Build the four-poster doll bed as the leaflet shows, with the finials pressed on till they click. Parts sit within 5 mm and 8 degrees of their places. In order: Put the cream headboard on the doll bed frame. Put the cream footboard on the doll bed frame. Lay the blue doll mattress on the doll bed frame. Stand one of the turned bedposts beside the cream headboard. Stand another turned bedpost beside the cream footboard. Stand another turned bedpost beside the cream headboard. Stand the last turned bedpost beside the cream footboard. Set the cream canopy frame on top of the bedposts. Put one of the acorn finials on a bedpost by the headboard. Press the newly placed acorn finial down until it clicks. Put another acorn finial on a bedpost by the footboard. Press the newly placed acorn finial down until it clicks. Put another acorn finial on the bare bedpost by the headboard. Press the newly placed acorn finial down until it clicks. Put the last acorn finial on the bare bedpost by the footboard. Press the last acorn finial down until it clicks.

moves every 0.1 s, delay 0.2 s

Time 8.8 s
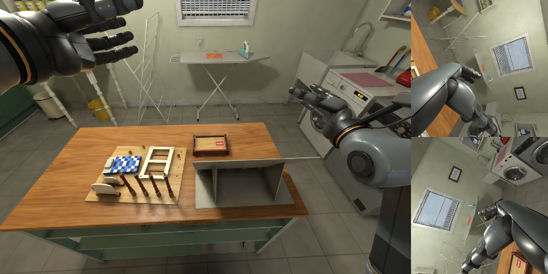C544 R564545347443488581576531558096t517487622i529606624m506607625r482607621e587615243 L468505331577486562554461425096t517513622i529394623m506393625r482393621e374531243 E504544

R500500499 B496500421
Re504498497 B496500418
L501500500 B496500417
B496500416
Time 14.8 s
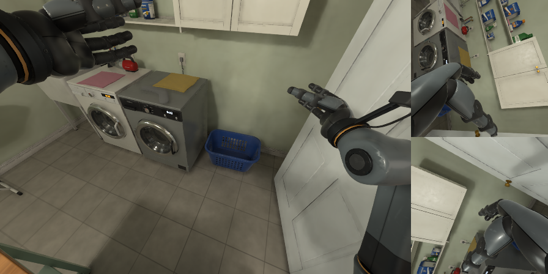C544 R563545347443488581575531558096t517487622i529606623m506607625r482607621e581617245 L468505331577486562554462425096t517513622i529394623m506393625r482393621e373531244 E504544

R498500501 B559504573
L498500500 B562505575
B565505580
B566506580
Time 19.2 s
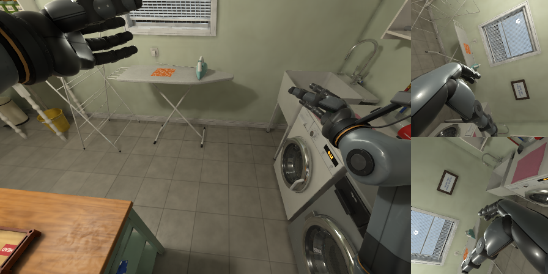C544 R563545347443488581576530558096t517487622i529606623m506607625r482607621e582617245 L468505331577486562554462425096t517513622i529394623m506393625r482393621e374531244 E504544

B567498497
B568498499
B568498500
B566498501
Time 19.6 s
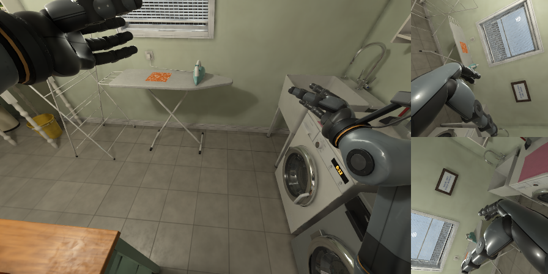C544 R563545347443488581576530558096t517487622i529606623m506607625r482607621e582617245 L468505331577486562554461425096t517513622i529394623m506393625r482393621e374531243 E504544

B562498502
B558499503
B552499504
B546499504
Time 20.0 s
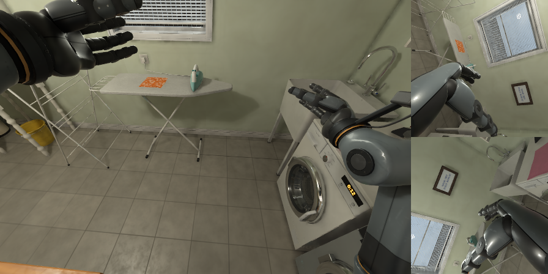C544 R563545347443488581576531558096t517487622i529606623m506607625r482607621e582617244 L468505331577486562554461425096t517513622i529394623m506393625r482393621e374531242 E504544

B537499503
B529499503
B520499502
B510499502
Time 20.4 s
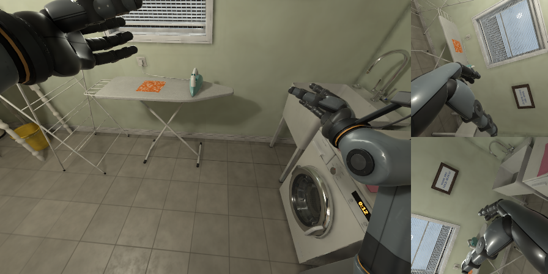C544 R563545347443488581576531558096t517487622i529606623m506607625r482607621e582617242 L468505331577487562554461425096t517513622i529394623m506393625r482393621e374531240 E504544

B504499502
B504499503
B508499508
B513499514
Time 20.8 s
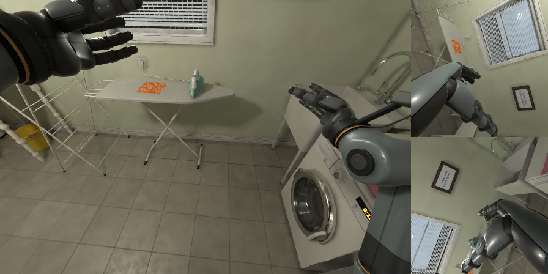C544 R563545347443488581576530558096t517487622i529606623m506607625r482607621e582617244 L468505331577486562554461425096t517513622i529394623m506393625r482393621e374531243 E504544

B518499521
B522500527
R499500502 L499500501 B526500534
B530501539
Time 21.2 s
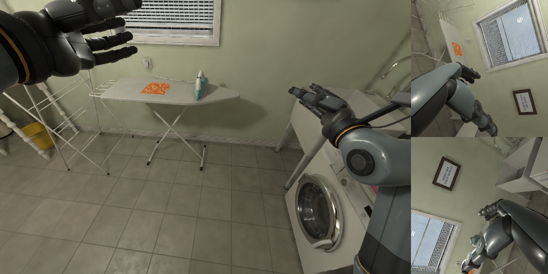C544 R563545347443488581576531558096t517487622i529606623m506607625r482607621e582617244 L468505331577486562554461425096t517513622i529394623m506393625r482393621e374531243 E504544

B535501545
R499501502 L499501502 B539502550
B543502553
B546503555
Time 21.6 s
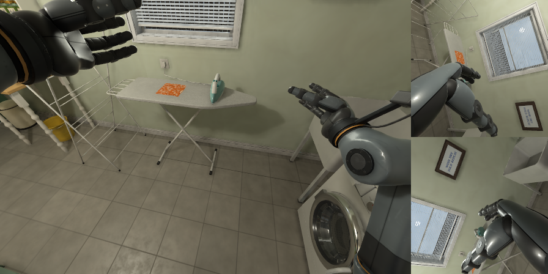C544 R563545347443488581576530558096t517487622i529606623m506607625r482607621e582617246 L467505331577486562554462425096t517513622i529394623m506393625r482393621e374532244 E504544

B550503559
B554504563
B556504564
B559505566
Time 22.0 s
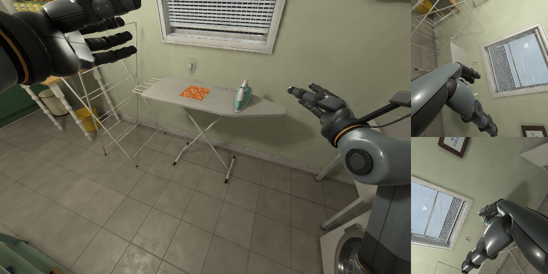C544 R563545347443488581576530558096t517487622i529606623m506607625r482607621e582617245 L467505331577486562554462425096t517513622i529394623m506393625r482393621e373532243 E504544

B562505568
L498500500 B564505570
B566506572
R498499500 B569506574
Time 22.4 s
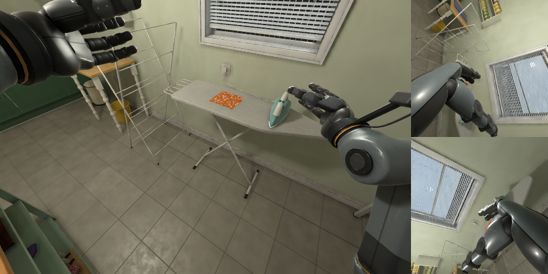C544 R563545347443488581575531558096t517487622i529606623m506607625r482607621e581617245 L467505331577486562554461425096t517513622i529394623m506393625r482393621e373532243 E504544

B570506573
B572506573
B572506575
B573506577
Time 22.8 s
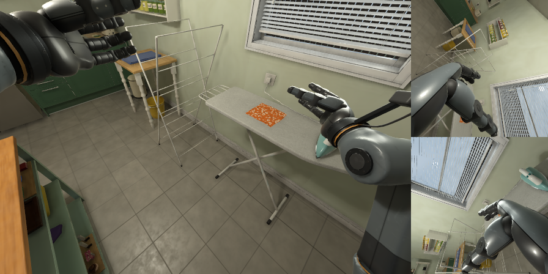C544 R563545347443488581575531558096t517487622i529606623m506607625r482607621e581617245 L467505330577486562554461425096t517513622i529394623m506393625r482393621e373532243 E504544

B573506578
B574506578
B574506577
B574507578
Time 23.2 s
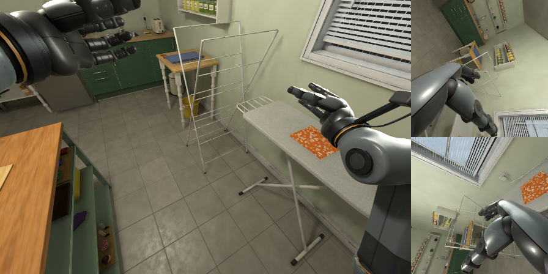C544 R563545347443488581575531558096t517487622i529606623m506607625r482607621e581617245 L467505330577486562554461425096t517513622i529394623m506393625r482393621e373532243 E504544

B573506577
B572506575
B571506574
B570506574
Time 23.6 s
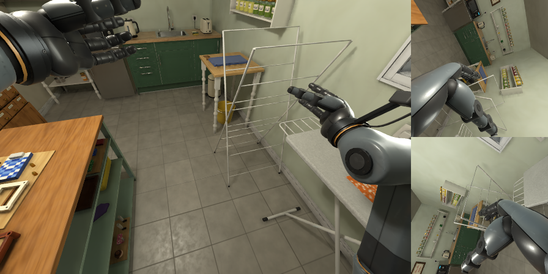C544 R563545347443488581575531558096t517487622i529606623m506607625r482607621e582617238 L467505331577486562554461425096t517513622i529394623m506393625r482393621e374532242 E504544

B568506570
B566505568
B563505564
B562504561
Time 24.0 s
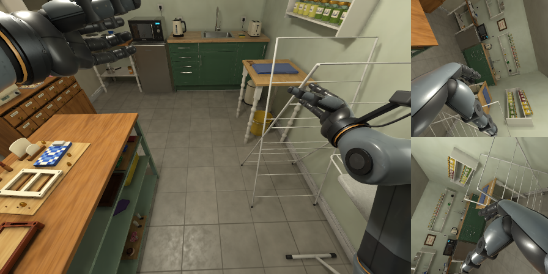C544 R563545347443488581575531558096t517487622i529606623m506607625r482607621e582617239 L467505330577486562554461425096t517513622i529394623m506393625r482393621e374532242 E504544

B559504559
B556504556
B552503553
B549503547
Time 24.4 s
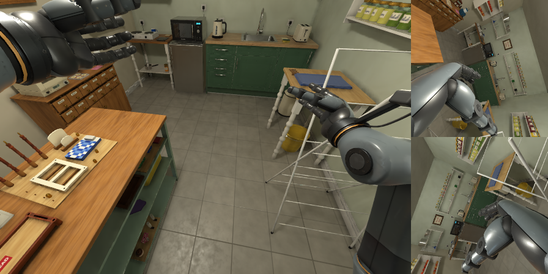C544 R563545347443488581575531558096t517487622i529606623m506607625r482607621e582617245 L467505331577486562554461425096t517513622i529394623m506393625r482393621e373532242 E504544

R500499497 L500499497 B546502544
B543502541
B539502536
B535501533
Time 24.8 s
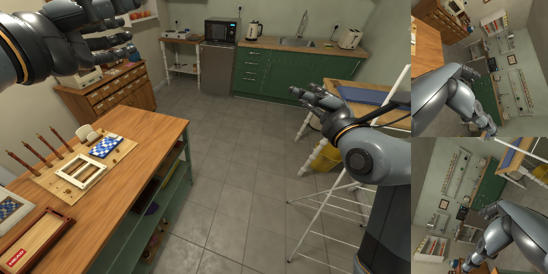C544 R563545347443488581576531558096t517487622i529606623m506607625r482607621e582617245 L467505331577486562554461425096t517513622i529394623m506393625r482393621e374532243 E504544

B531501528
B526501523
R500499497 B522500519
B518500514
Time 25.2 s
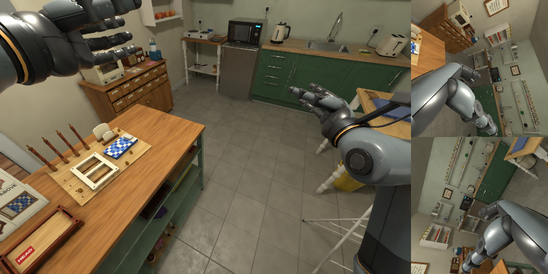C544 R563545347443488581576531558096t517487622i529606623m506607625r482607621e582617244 L468505331577486562554461425096t517513622i529394623m506393625r482393621e374532242 E504544

R502499498 L502499499 B514500511
B509500509
L500500499 B504500505
hold
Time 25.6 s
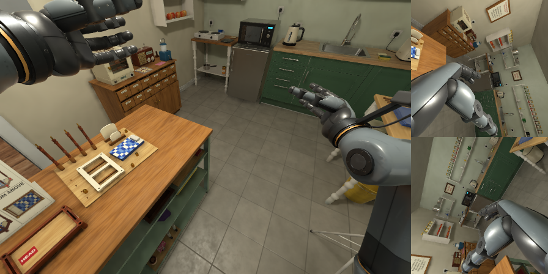C544 R564545347443488581576531558096t517487622i529606623m506607625r482607621e582617244 L468505331577486562554461425096t517513622i529394623m506393625r482393621e374531243 E504544

R499499497
hold
hold
hold
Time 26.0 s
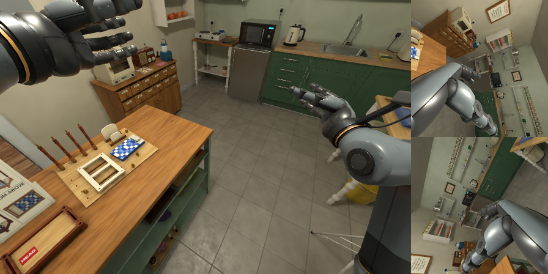C544 R563545347443488581576530558096t517487622i529606623m506607625r482607621e582617245 L468505331577486562554461425096t517513622i529394623m506393625r482393621e374531244 E504544

hold
hold
hold
hold
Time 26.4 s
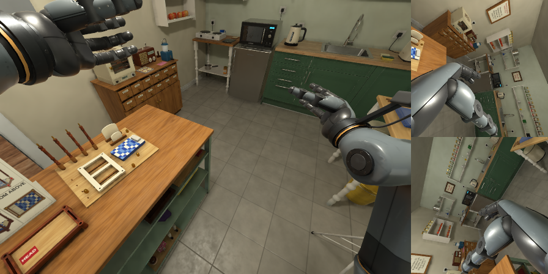C544 R563545347443488581576531558096t517487622i529606623m506607625r482607621e582617245 L468505331577486562554461425096t517513622i529394623m506393625r482393621e374531243 E504544

hold
B502500504
B508500516
B517500532
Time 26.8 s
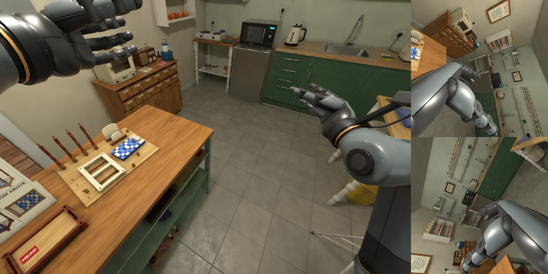C544 R563545347443488581576530558096t517487622i529606623m506607625r482607621e582617245 L468505331577486562554461425096t517513622i529394623m506393625r482393621e374531243 E504544

R498501504 L498501503 B525501546
B531501555
B534502561
B535502563
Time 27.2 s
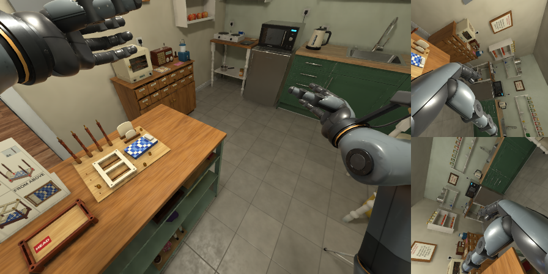C544 R563545347443488581576530558096t517487622i529606623m506607625r482607621e582617245 L467505331577486562554462425096t517513622i529394623m506393625r482393621e373532243 E504544

R499499499 B533502561
L499499497 B529501553
B523501542
B515500528
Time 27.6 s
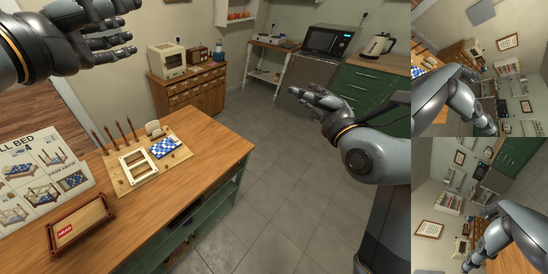C544 R563545347443488581576531558096t517487622i529606623m506607625r482607621e582617241 L467505331577486562554461425096t517513622i529394623m506393625r482393621e374532244 E504544

R502499497 B506500514
R503499495 L502499496 B501500508
B499500513
L501499498 B499500523
